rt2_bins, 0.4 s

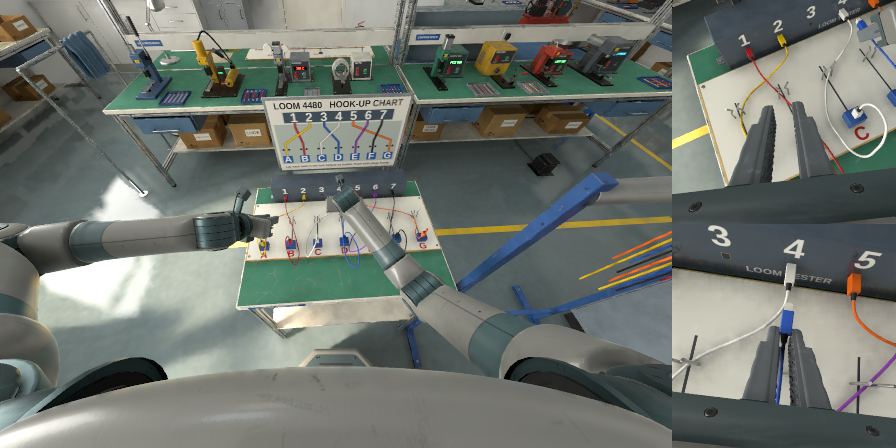R 728 -23 865, 57 3 -82, 7 -100 1, 11. L 559 210 1015, 66 -17 -73, -24 -97 0, 19. Base. Head 0 54. Camera 128 2 1594, 58 0 -82, 0 -100 0

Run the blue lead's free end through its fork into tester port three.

0 136 138 120 129 113 129 255 128 128 128 128 128 128 217 128 128 128 128 128
